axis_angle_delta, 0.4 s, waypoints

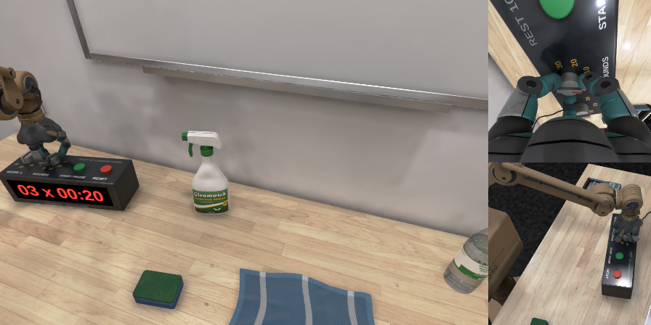R 678 283 1051, 0 0 -100, -82 57 0, 28, tips 0 -25 120, 21 12 120, -21 12 120. Camera 219 -499 1540, 76 27 -60, 34 -94 0

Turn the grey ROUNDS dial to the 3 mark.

position: 0.1 0.1 0.1; rotation: 0.05 -0.07 1.00 0.5; gripper: 3.7; thumb: 0.0 -0.6 0.0; index: 0.5 0.3 0.0; middle: -0.5 0.3 0.0
